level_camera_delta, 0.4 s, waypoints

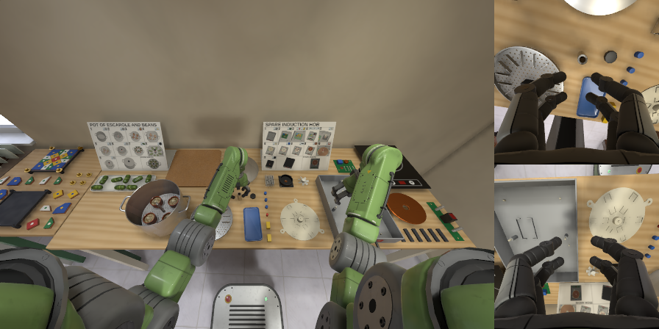R 411 624 343, 0 100 0, -100 0 0, 43, tips 18 -30 146, 18 30 146, -18 30 146, -18 -30 146. L -47 702 418, -1 100 -1, 98 1 18, 36, tips 18 29 147, 18 -23 146, -18 -23 146, -18 24 146. Base. Head 0 49. Camera 826, 0 76 65, 100 0 0

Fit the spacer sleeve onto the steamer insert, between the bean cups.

R500500500500500500501t500500500i500501500m500501500r500500500 L512504504500503498497t500495499i500498501m500498501r500501501 B500499500 E499500
